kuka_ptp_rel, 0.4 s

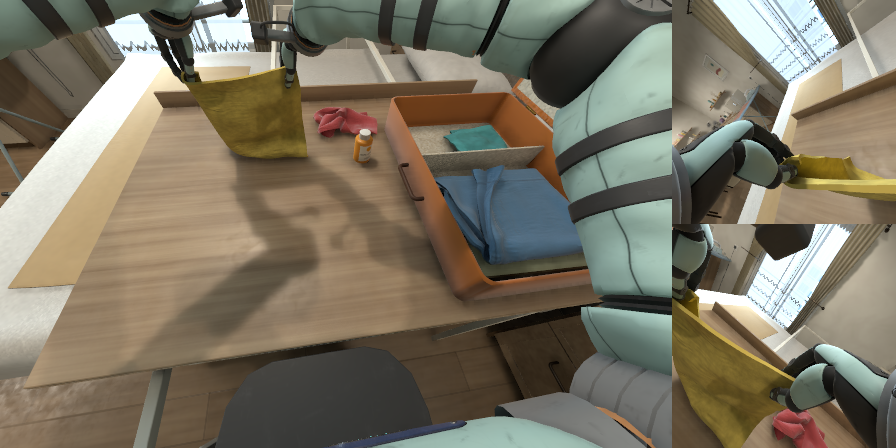R joints 116 41 -86 76 89 -62 85, 673 7 205, 17 23 -96, 98 10 19, 1, tips 13 34 104, 18 47 106, 3 48 105. L joints 113 48 -81 73 101 -116 126, 671 190 219, 10 9 -99, -75 -65 -14, 1, tips 12 -33 104, 18 -48 105, 4 -47 104. Torso joints 191. Base. Head -9 46. Camera 172 -12 429, 54 -10 -84, -15 -99 3

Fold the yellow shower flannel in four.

R: PTP_REL {A1 -2.37, A2 4.00, A3 -2.60, A4 15.55, A5 -12.67, A6 -0.71, A7 16.28}
R: GRIP(0.0)
L: PTP_REL {A1 -2.46, A2 6.01, A3 -2.71, A4 16.81, A5 0.86, A6 -0.60, A7 10.11}
L: GRIP(0.0)
